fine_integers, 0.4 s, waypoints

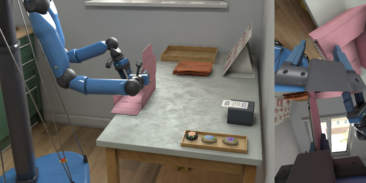R 563 -170 923, 40 92 -3, -91 40 -8, 6. L 508 49 818, 37 -16 -92, 41 -86 31, 73. Base. Camera 269 -1942 1530, 13 92 -37, 99 -15 -3
56261,-17045,92338,-9616,13545,8326,650,50816,4902,81813,27695,6847,4798,7302,0,0,0

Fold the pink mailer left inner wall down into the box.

56288,-17024,92232,-9582,13504,8365,49,52414,5355,82248,29390,1001,5171,7283,12,-15,-1
